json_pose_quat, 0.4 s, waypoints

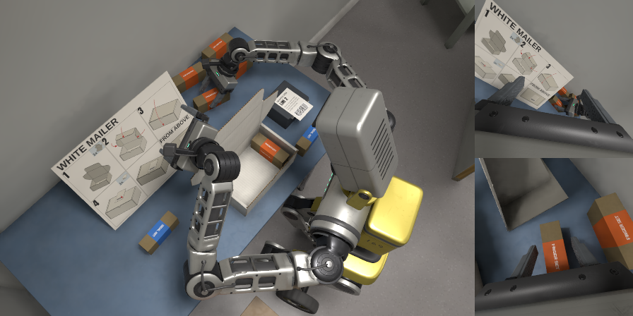R 592 -177 58, 30 49 -82, 85 -53 0, 66. L 509 119 371, 79 -34 -51, -5 -87 49, 110. Base. Camera 198 462 1217, 16 -38 -91, -89 -45 3
{"right": {"position": [0.592, -0.177, 0.058], "rotation": [0.147, -0.834, -0.465, -0.260], "gripper": 0.066}, "left": {"position": [0.509, 0.119, 0.371], "rotation": [0.240, 0.864, 0.089, 0.433], "gripper": 0.110}, "base": [0.000, 0.000, 0.000]}

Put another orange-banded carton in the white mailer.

{"right": {"position": [0.593, -0.176, 0.054]}}
